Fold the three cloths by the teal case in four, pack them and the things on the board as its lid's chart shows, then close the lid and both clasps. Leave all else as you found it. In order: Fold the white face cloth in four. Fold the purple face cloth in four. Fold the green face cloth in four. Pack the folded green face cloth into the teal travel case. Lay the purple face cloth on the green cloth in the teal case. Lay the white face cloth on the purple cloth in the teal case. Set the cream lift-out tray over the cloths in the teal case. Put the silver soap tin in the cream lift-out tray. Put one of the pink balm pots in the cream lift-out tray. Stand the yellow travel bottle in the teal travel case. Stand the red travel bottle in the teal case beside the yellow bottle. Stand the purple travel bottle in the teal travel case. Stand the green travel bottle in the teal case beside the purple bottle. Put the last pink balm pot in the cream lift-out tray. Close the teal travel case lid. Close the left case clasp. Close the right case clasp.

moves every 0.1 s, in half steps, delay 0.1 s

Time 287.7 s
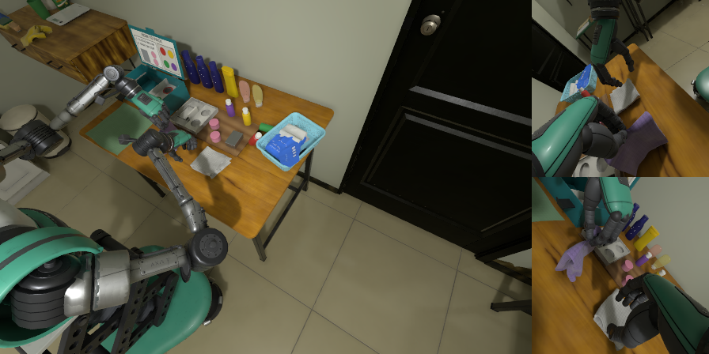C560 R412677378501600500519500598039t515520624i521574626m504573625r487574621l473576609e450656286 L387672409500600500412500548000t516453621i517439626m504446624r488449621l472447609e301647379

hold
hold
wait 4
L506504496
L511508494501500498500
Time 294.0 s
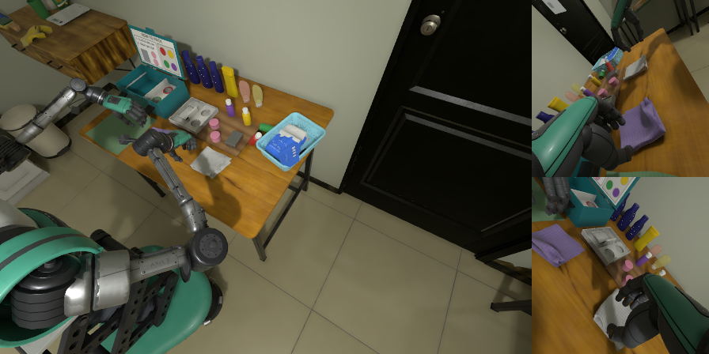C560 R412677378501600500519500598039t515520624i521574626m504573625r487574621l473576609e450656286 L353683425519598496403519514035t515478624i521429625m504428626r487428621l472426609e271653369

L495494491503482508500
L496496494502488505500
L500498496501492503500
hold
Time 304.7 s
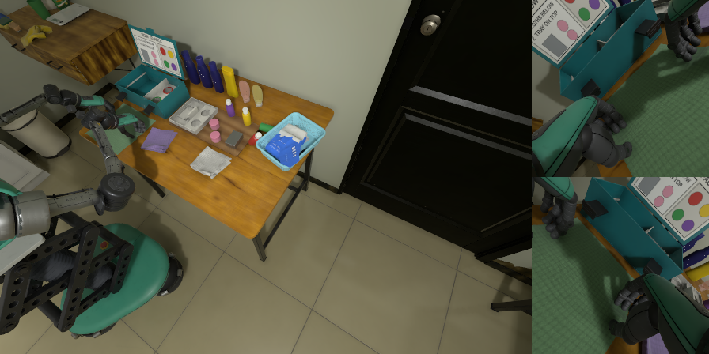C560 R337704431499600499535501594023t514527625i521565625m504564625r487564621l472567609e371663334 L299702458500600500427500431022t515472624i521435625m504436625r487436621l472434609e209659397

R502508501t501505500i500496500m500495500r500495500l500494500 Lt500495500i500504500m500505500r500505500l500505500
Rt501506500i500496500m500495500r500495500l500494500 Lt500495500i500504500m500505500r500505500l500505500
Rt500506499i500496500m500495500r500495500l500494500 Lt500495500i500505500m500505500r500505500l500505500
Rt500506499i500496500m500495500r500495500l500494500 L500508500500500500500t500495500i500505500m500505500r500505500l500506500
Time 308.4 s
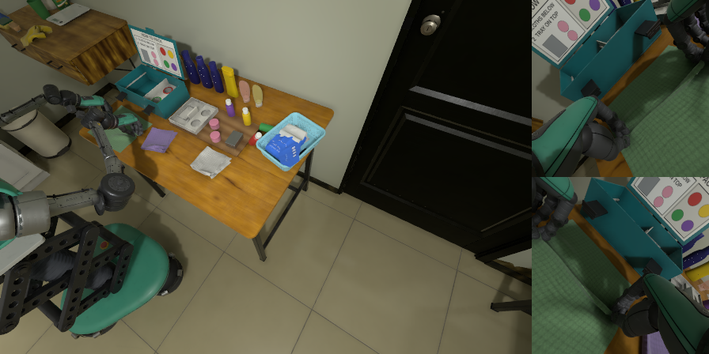C560 R337703431500600499535501594000t516538624i521551626m508549625r487547622l473549610e371663334 L299702458500600500427500431000t516463624i521449626m508450626r487453622l473451609e209659397

R502450501 L502450501
R502444501502502501500 L502446501
R501448503 L501448503499500502500
R503450503 L503448503
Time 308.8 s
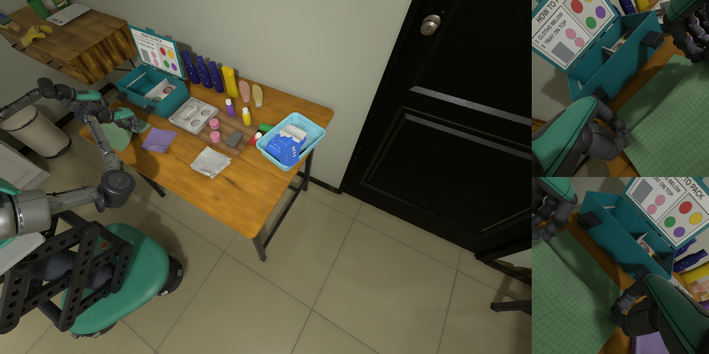C560 R337693431499600499536501593000t516538624i521551626m508549625r487547622l473549610e372660336 L299692458500600500427500431000t516463624i521449626m508450626r487453622l473451609e209656399

R503448503 L504448506
R504446506 L504446506
R505444509501500498500 L507444509498500499500
R508448512e505472519 L510448513
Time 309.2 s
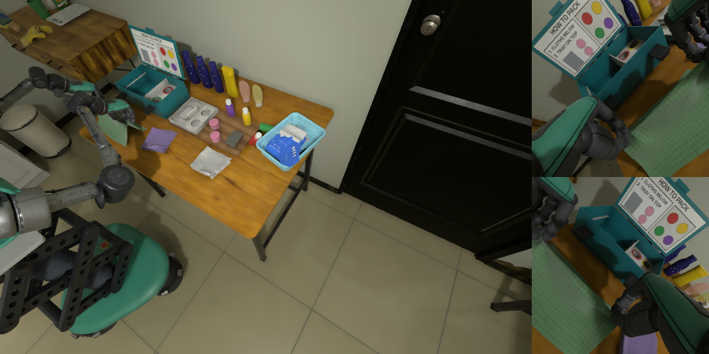C560 R338684432499600499536501593000t516538624i521551626m508549625r487547622l473549610e372658339 L300683459499600500427500432000t516463624i521449626m508450626r487453622l473451609e210654402

R513454516 L512456518
R520464526 L517466527
R523478534 L522478535
R527498540503500499500 L525496539503498497500
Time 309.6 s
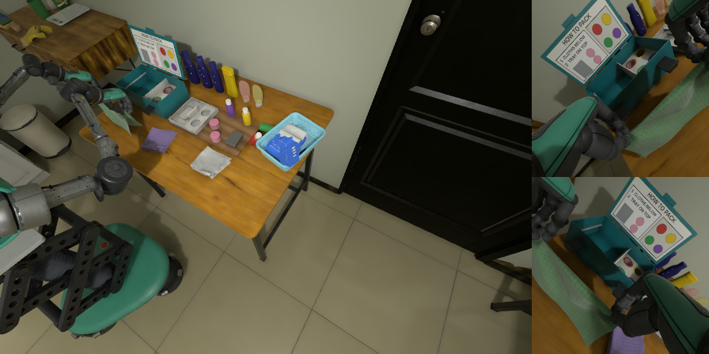C560 R340674436500600500536500593000t516538624i521551626m508549625r487547622l473549610e373652343 L302673463500600499427499432000t516463624i521449626m508450626r487453622l473451609e215652406

R525514534507500499500 L522514535507498494500
R509524510513500495500 L506526511510500491500
R492530483518500493500 L489530485512500488500
R476532464518500493500 L475532466514500487500
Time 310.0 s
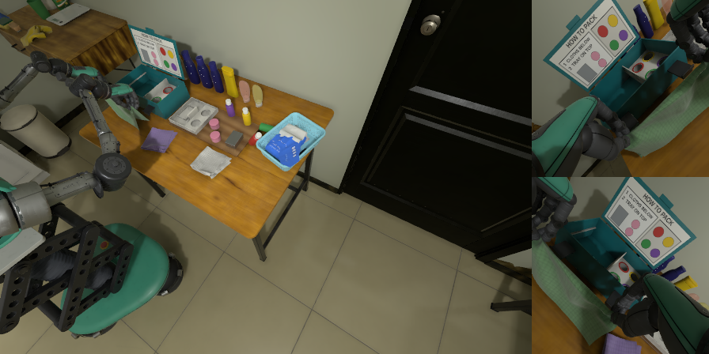C560 R345676442501600504536496593000t516538624i521551626m508549625r487547622l473549610e372652344 L307675469503600503427504431000t516463624i521449626m508450626r487453622l473451609e219653406

R474532459518500493500 L472532458515500485500
R474534459518500493500 L472532458515500485500
R473534460520500493500e512530455 L473532460513500484500
R475534461520500493500 L475532461513502484500
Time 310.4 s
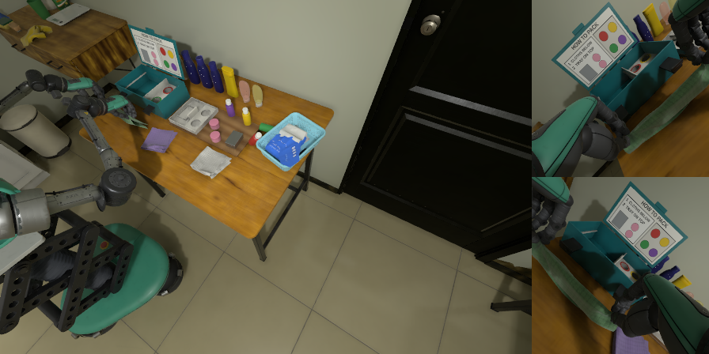C560 R340683435507598518535481592000t516538624i521551626m508549625r487547622l473549610e375660335 L301682462514598513429519432000t516463624i521449626m508450625r487453622l473451609e206656397

R477534462521500492500 L477532462515502485500
R476534464519500491500 L476534464515500485500
R475536466518500493500 L478534465515500485500
R479536467520500493500 L478536465515502485500
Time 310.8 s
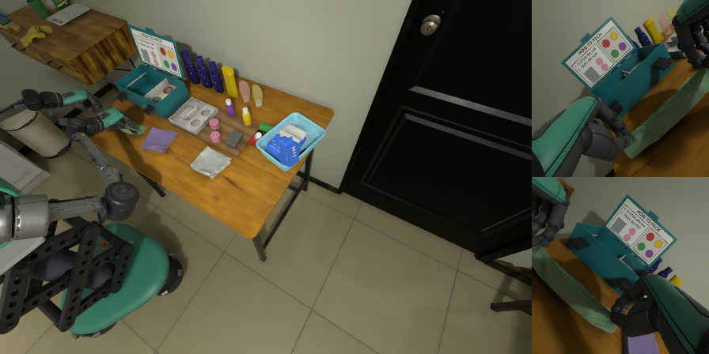C560 R335689428512594532533466588000t516538624i521551626m508549625r487547622l473549610e376666326 L297688455525594524432534435000t516463624i521449626m508450625r487453622l473451609e194657387

R480536465521500492500 L480536465515502485500
R478534465521500492500e497520466 L478534465513500484500
R474532463518500493500e495518470 L477532462513500486500
R475530461518500494500e493518471 L475530461513500486500
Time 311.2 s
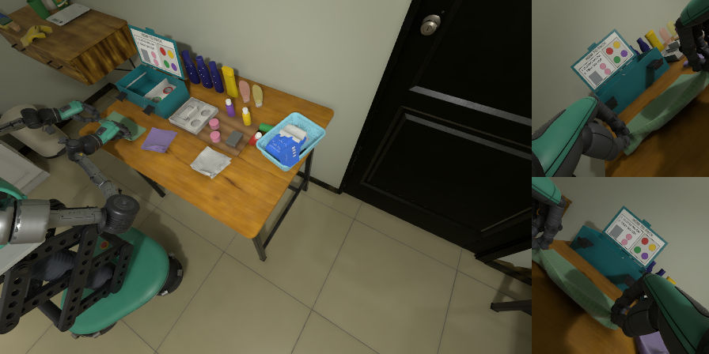C560 R331696421517587545531451582000t516538624i521550626m508549625r487547622l473549610e375671318 L292695448535588533436548440000t516463624i521449626m508450626r487453622l473451609e187660374

R475528461516500494500 L475526461513500486500
R479522467513500495500 L479522467511500489500
R484514476510500496500 L484516476507500494500
R492508488 L492508488503500497500
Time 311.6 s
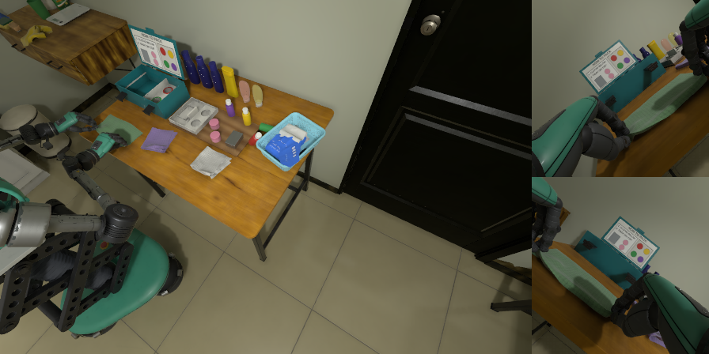C560 R326702414521581555529441575000t516538624i521550626m508549625r487547622l473549610e374674312 L288700441543581541441559445000t516463624i521449626m508450626r487453622l473451609e186664358

hold
L500502500
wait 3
R500498500t503530485i498484492m497492495r500502500l499502500 L500498500t503469485i498518492m497509495r500498500l499498500
R498494499t501514494i499500499m497504499r499511501l498510501 L498494499t501485494i499502499m496498499r499489501l498490501
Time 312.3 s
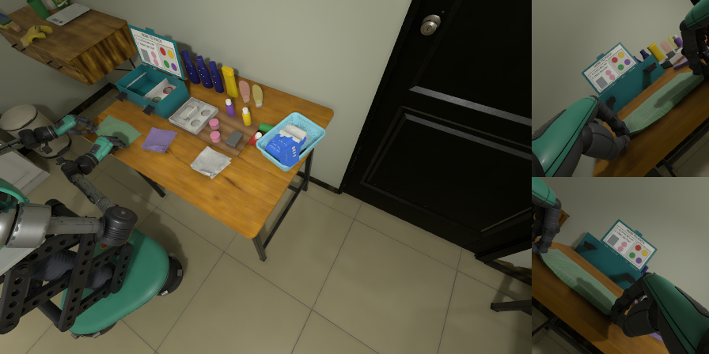C560 R325702412522579557528439574000t516538624i521551626m508549625r487547622l473549610e373675311 L287701439544579542442561446000t516463624i521449626m508450626r487453622l473451609e186665355

R499490497t499493499i499514500m497517500r498523502l498518501 L498490499t500506500i500488500m496485500r498477502l498483501
R499488497t499484500i499518500m499521500r500517500l500520500 L499488497t500515500i500482500m498482500r500483500l500483500
R501490498t499479501i500518499m500518500r502509499l501511499 L501488498t500519501i500482500m499483500r502492499
R500490500t500488501i500510499m500508500r501506499l501506499 L501490498t499512501i500489499m500491500r502494499l501493499
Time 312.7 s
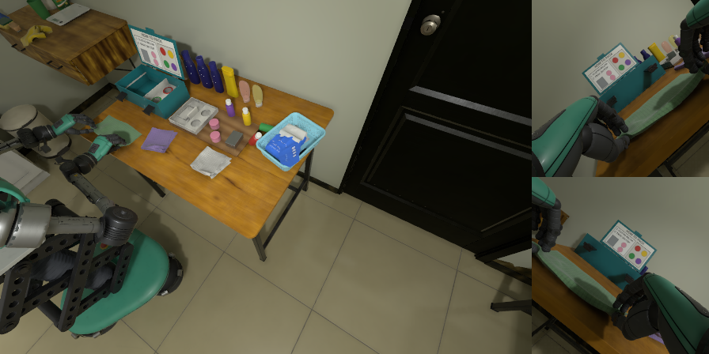C560 R325701412522579557528439574013t515534623i521562626m504563625r486565623l471565611e373675311 L286700439544579542442561445013t516466624i521439626m504437625r486434623l471436610e185664355

Rt500496501i500503500l501504499 L500492500t500504500i500496499m500497500l501494499
hold
Lt500499500
Li500501500
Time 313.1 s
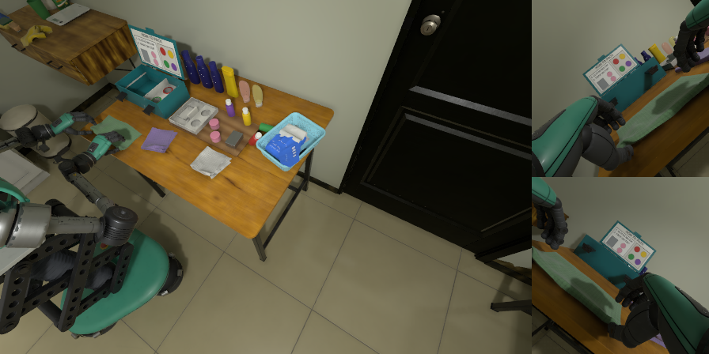C560 R325700412522579557528439574034t515522624i521571625m504571625r487571622l472573609e373675311 L286698439544579542442561445034t515478624i521429625m504429625r488429622l473427609e184663355

R499498497 L499498497
R495488491 L497488492
R491476485 L493476486
R492466483497498501500 L492466483498504504500
R495460487493496501500e513488505 L495462487494506508500
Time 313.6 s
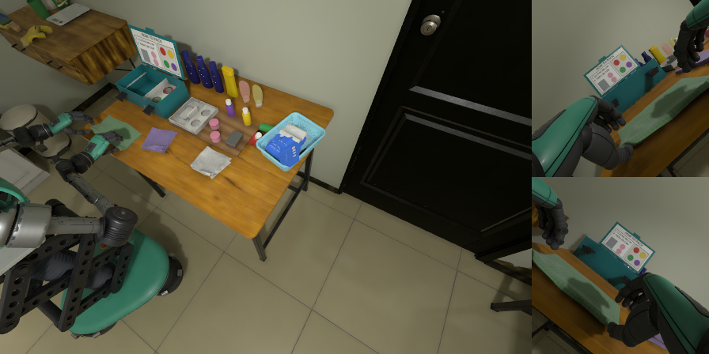C560 R324697411522579557528439574034t515522625i521571625m504571625r487571622l473573609e373675310 L285696438544579542442561445033t515477624i521430625m504429625r488428622l473426609e183662354

R505460493485494505500 L502464494490510513500
R512464497478492506500 L506468501487512516500
R519466497476492505500 L507472503485514520500
R521466496476490505500 L509472504487514521500e488400595
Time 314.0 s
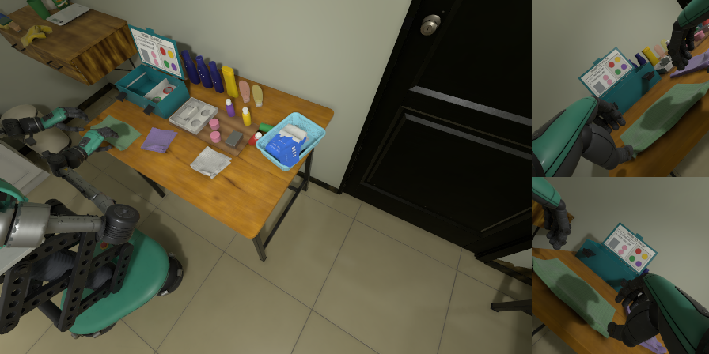C560 R324690408517585550527447581034t515522625i521571625m504571625r487571622l473573609e377672311 L285689436540585534434552446033t515477624i521430625m504429625r488428622l473426609e177650365

R529468497478490506500 L511474505487514521500
R534470497477490508500 L513478505488512519500
R539476499478492506500 L511482511488510519500
R539478501481492505500 L510486513489510517500
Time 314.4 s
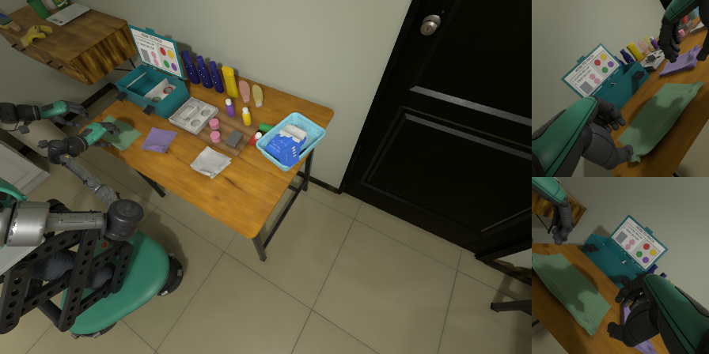C560 R329684407510593536523463590034t515522625i521571625m504571625r487571622l473573609e383667313 L287684436529593522422537449033t515477624i521430625m504429625r488428622l473426609e177630383

R546484504481492505500 L513488516489510517500
R554486506478492506500 L520488515487512516500
R557488509480492507500 L524490515487512516500
R548492510485494505500 L523494512490510513500
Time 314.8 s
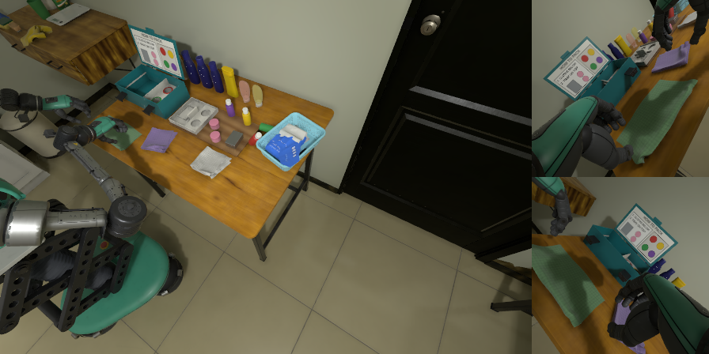C560 R339680407505597522518477596034t515522625i521571625m504571625r487571622l473573609e388661312 L290682439519598512415522453033t515477624i521430625m504429625r488428622l473426609e182634389

R533496505490496502500 L516496509494506508500
R514498502e511488500
hold
hold
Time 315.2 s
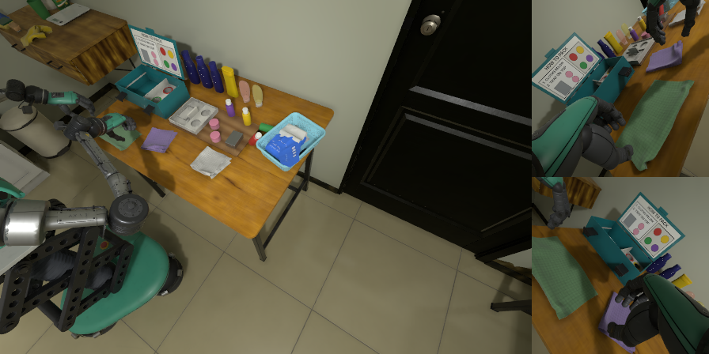C560 R346679409502599514515486598034t515522625i521571625m504571625r487571622l473573609e392657312 L293681440512599506411514456033t515477624i521430625m504429625r488428622l473426609e188641393

hold
hold
L504500500500506500500t500501500i500499500m500499500l500499500
L510500498499512502500
L516500498499520502500
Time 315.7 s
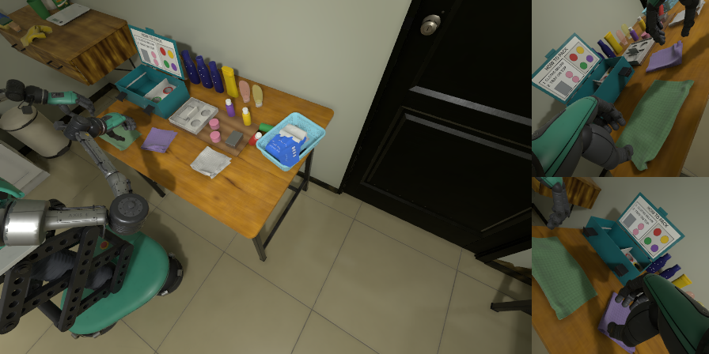C560 R346679409502599514515485598034t515522625i521571625m504571625r487571622l473573609e392656312 L293681440513599506410514458033t515477624i521429625m504429625r488428622l473426609e188641393

L518502499500526504500
L520504498500528504500
L520504498498528504500
L519506495498528504500
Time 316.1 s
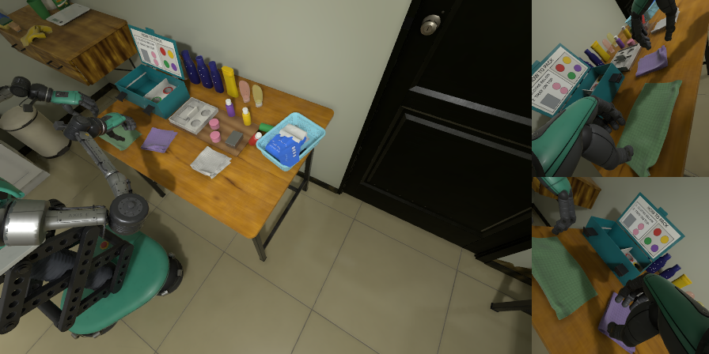C560 R346679409502599514515485598034t515522625i521571625m504571625r487571622l473573609e392657312 L297682440511599504404511476035t515478624i521429625m504428625r488428622l473426609e195646396

L519506497501526503500
L519508495501526503500
L521510496498528504500
L520512498498528504500
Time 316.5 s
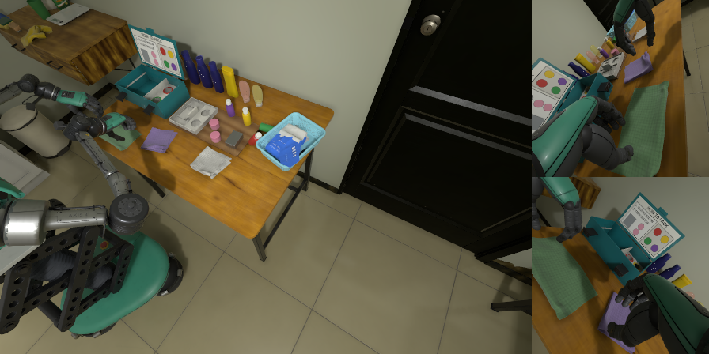C560 R346679409502599514515485598034t515522625i521571625m504571625r487571622l473573609e392657312 L301683439509600502401509493035t515478624i521429625m504428625r488428622l473426609e199649398

L519512497500528504500
L519512495500528504500
L519512495500528504500
L519512495498526504500
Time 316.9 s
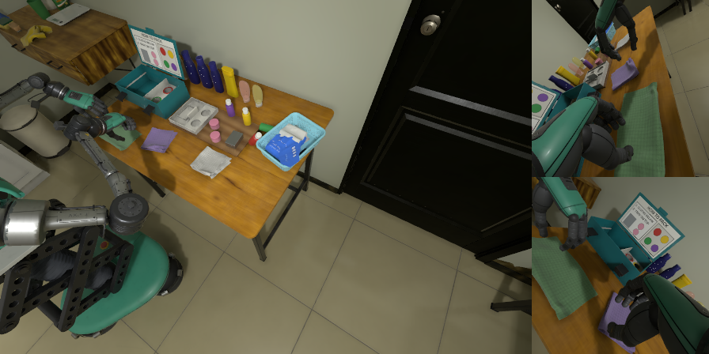C560 R346679409502599514515485598034t515522625i521571625m504571625r487571622l473573609e392657312 L305686438506600500401506513035t515478624i521429625m504428625r488428622l473426609e207652402

L519514495498526504500
L519516495500528504500
L520518493501528503500
L520522493501528503500
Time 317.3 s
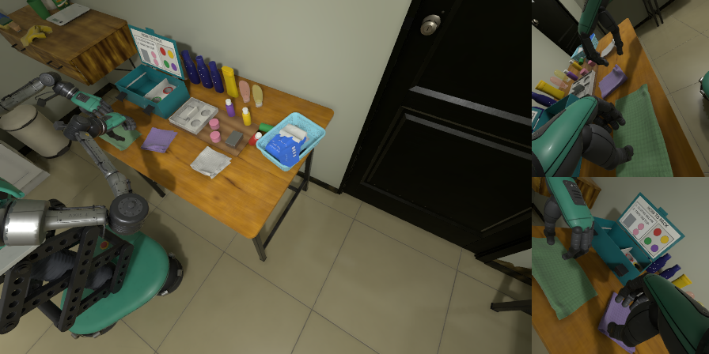C560 R346679409502599514515485598034t515522625i521571625m504571625r487571622l473573609e392657312 L309690437503600499406503535035t515478624i521429625m504428625r488428622l473426609e217654405

L520526493501528503500
L518532494501526503500
L510538496501522503500
L505538498502514501500
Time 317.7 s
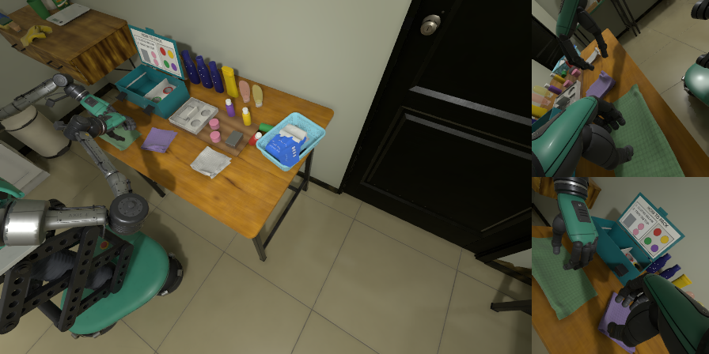C560 R346679409502599514515485598034t515522625i521571625m504571625r487571622l473573609e392657312 L313695436501600499414502551035t515478624i521429625m504428625r488428622l473426609e224655406

L501532498
L498520499
hold
L500500500
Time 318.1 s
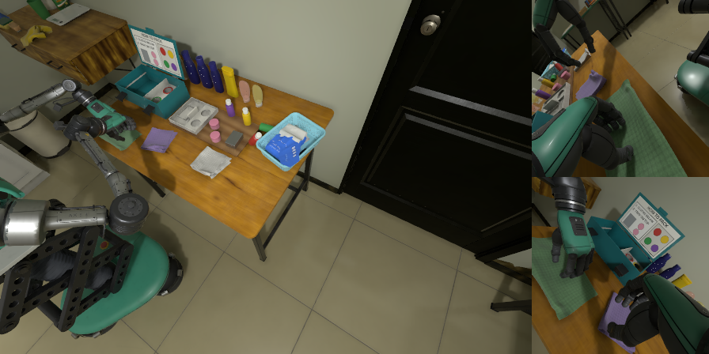C560 R346679409502599514515485598034t515522625i521571625m504571625r487571622l473573609e392657312 L314701435501600500417501556035t515478624i521429625m504428625r488428622l473426609e226657406

hold
L500500500
L500502500
L500504500
L500506500
L498508499
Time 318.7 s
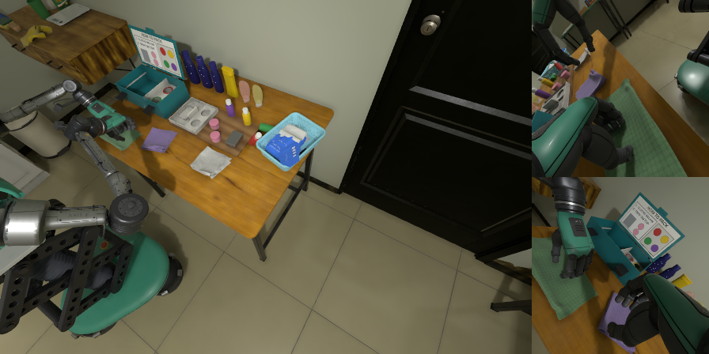C560 R346679409502599514515485598034t515522625i521571625m504571625r487571622l473573609e392656312 L314702436501600500417501556035t515478624i521429625m504428625r488428622l473426609e226657405

hold
hold
Li500499501
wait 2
Lt500495500i500505500m500505500r500506500l500505500
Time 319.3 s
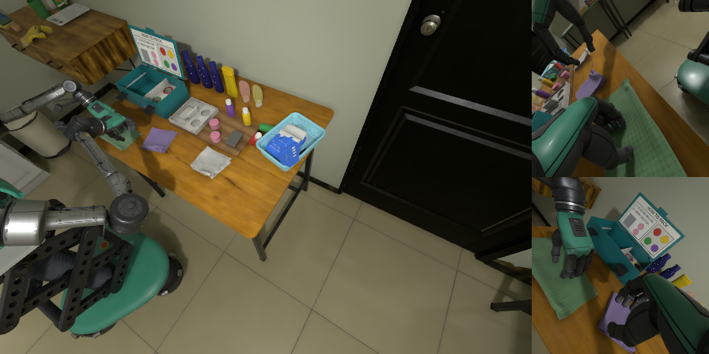C560 R346679408502599514515485598034t515522625i521571625m504571625r487571622l473573609e392657312 L314702436501600500417501556035t515478624i521429626m504428625r488428622l473426609e226657405

L500506500i500506500
Lt500495500i500506500m500505500r500506499l500505500
Lt500495500i500506500m500505500r500506499l500505500
Lt500495500i500507500m500505500r500506500l500505500
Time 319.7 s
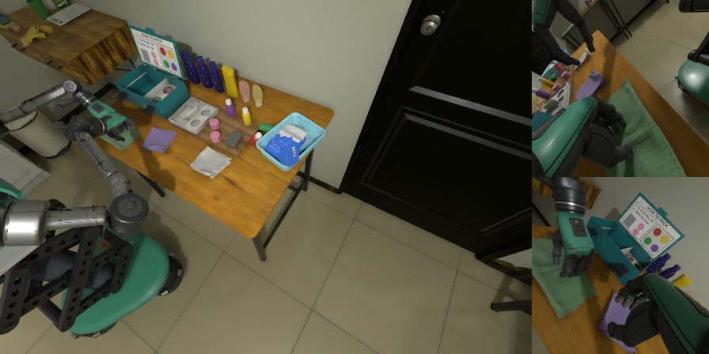C560 R346679408502599514515485598034t515522625i521571625m504571625r487571622l473573609e392657312 L314702435501600500417501556026t515475625i521434626m504433625r488435622l473431609e226657405

Lt500495500i500507500m500505500l500505500
Lt500495500i500508499m500505500r500505500l500505500
Lt500494500i500508499m500505500r500505500l500505500
Lt500494500i500508499m500505500r500505500l500505500
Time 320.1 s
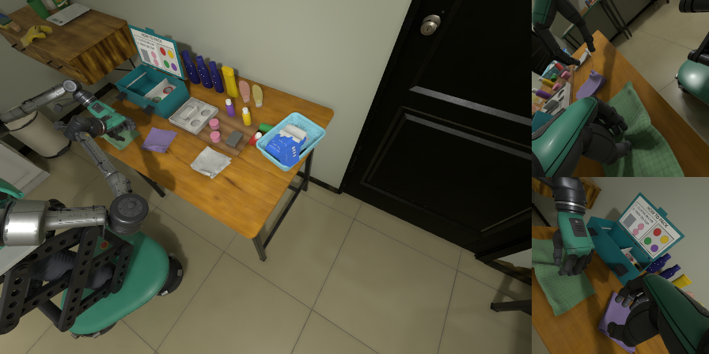C560 R346679408502599514515485598034t515522625i521571625m504571625r487571622l473573609e392657312 L314702436501600500417501556015t515470625i521441626m504440625r488441622l472437609e226657405

Lt500494500i500506500m500505500r500505500l500505500
Lt500493500i500506500m500505500r500505500l500505500
Lt500492499i500506499m500505500r500505500l500505500
Lt500497499i500507498m500505500r500505500l500505500
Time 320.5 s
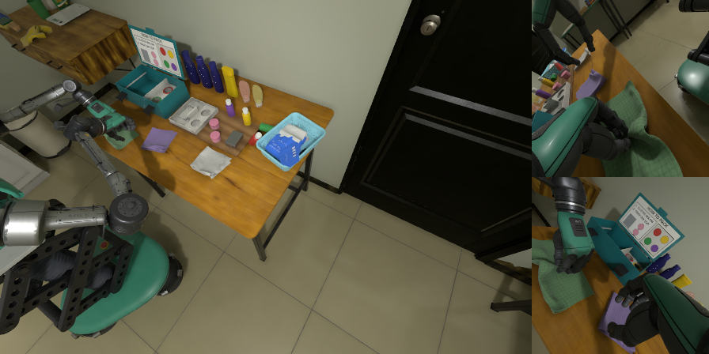C560 R346679408502599514515485598034t515522625i521571625m504571625r487571622l473573609e392657312 L314702436501600500417501556004t515466626i521447626m504446626r488448622l472444609e226657406

Lm500505500r500505500l500505500
L498506499m500506500l500505500
L498506499t502482495i499507497m500503498
Lt503469488i498513494m500505496
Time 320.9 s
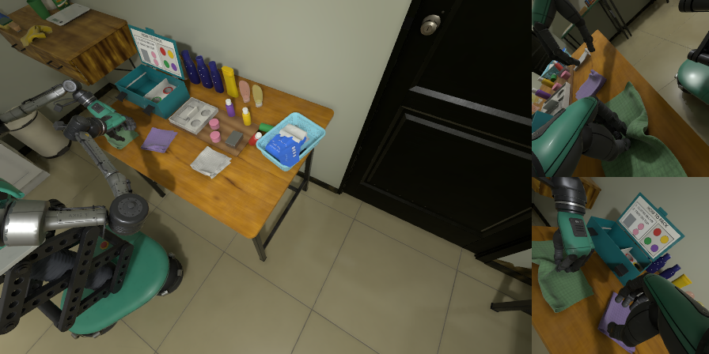C560 R346679408502599514515485598034t515522625i521571625m504571625r487571622l473573609e392657312 L314702435501600500417501556000t515466625i522451625m504451626r488453622l472450609e226657405

Lt505460481i497518491m501508494
hold
Lm501508495
L500508500
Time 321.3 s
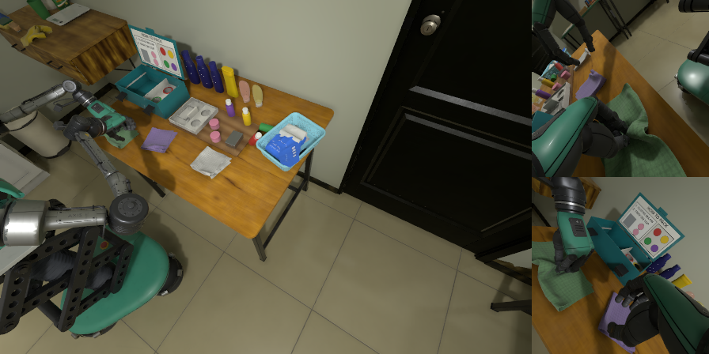C560 R346679408502599514515485598034t515522625i521571625m504571625r487571622l473573609e392657312 L314702435501600500417501556000t515461625i522449626m505450625r488453622l472451609e226657405

hold
hold
hold
L500506500
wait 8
L497508501
hold
hold
L500506500
hold
hold
L500498500
L500486500
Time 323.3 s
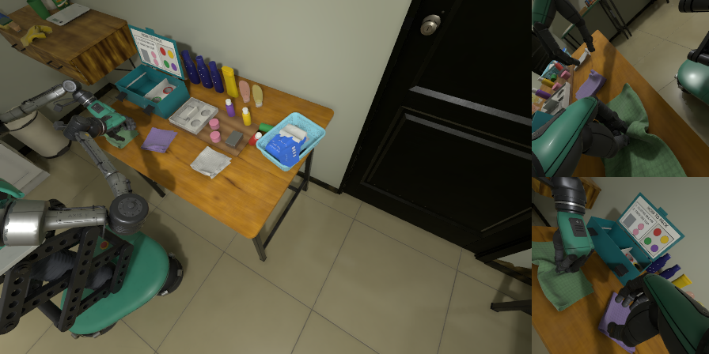C560 R346679408502599514515485598034t515522625i521571625m504571625r487571622l473573609e392657312 L314702435501600500417501556000t515461624i522449626m505450625r488453622l472451609e226657405

L499472502
L499458502
L501452503
L502452501
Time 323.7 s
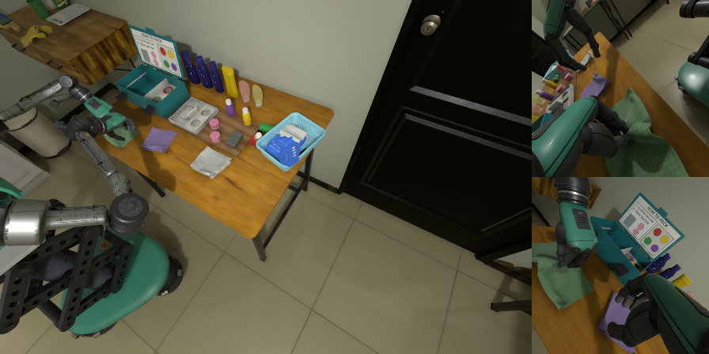C560 R346679409502599514515485598034t515522625i521571625m504571625r487571622l473573609e392657312 L314695436501600500417501556000t515460624i523448626m505450624r488453622l472451609e226655406

L502454501
L502454501
L504452502499498502500
L507448503499496502500
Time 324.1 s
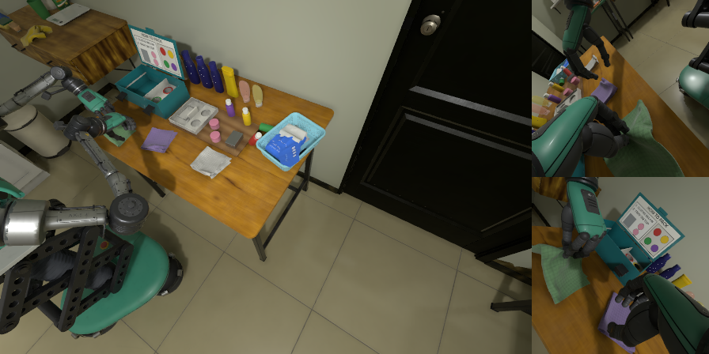C560 R346679409502599514515485598034t515522625i521571625m504571625r487571622l473573609e392657312 L314686436501600500417501556000t515460624i523448626m505450624r488453622l472451609e226653408

L511450505
L511454505500496500500
L514464504499496502500
L520470504500494500500
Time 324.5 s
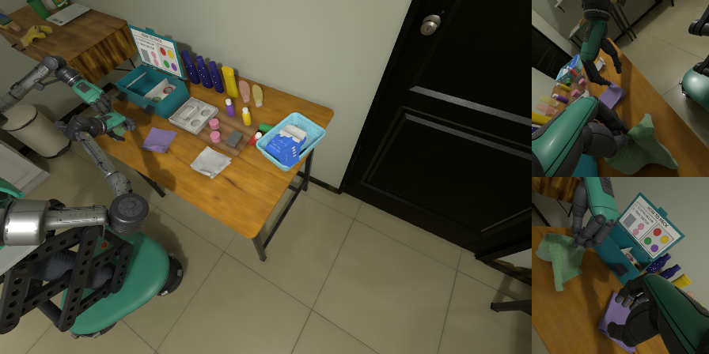C560 R346679409502599514515485598034t515522625i521571625m504571625r487571622l473573609e392657312 L316676437500600500416500553000t515460624i523448626m505450624r488453622l472451609e229650411

L529480504500494500500
L537484505500494500500
L538490503500494500500
L532494503
